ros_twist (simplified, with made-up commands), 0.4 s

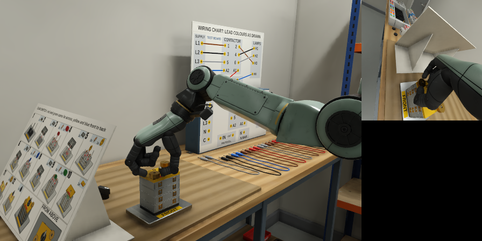R 601 317 124, 0 0 -100, 28 96 0, 16, tips 22 32 128, 23 81 130, 8 53 90, -13 48 80. Base. Camera -62 516 399, 91 -37 -19, -37 -93 2

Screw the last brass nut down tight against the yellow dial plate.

twist: {linear: {x: 0.000, y: 0.000, z: 0.000}, angular: {x: 0.00, y: 0.00, z: 0.00}}
gripper: {position: 0.000}
thumb: {thumb_x: 0.000, thumb_y: 0.023, thumb_z: 0.000}
index: {index_x: 0.002, index_y: -0.024, index_z: 0.000}
middle: {middle_x: 0.000, middle_y: 0.000, middle_z: 0.000}
ring: {ring_x: 0.000, ring_y: 0.000, ring_z: 0.000}
cmd_vel: {linear: {x: 0.000, y: 0.000}, angular: {z: 0.000}}
